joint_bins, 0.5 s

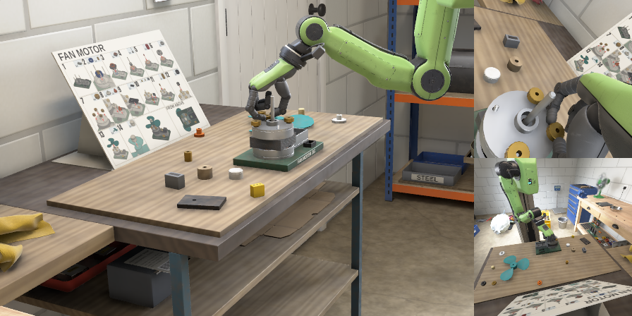R joints 2 -3 119 -83 -4, 474 -138 99, 1 0 -100, 100 6 1, 2, tips 8 34 107, 27 60 108, 7 43 70, -10 41 62. Torso joints 790. Base. Camera 607 1444 491, -4 -96 -29, -100 5 -4

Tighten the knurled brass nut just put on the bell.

128 129 128 128 128 0 133 127 128 124 130 128 128 128 128 128 128 128 128 128 128 128
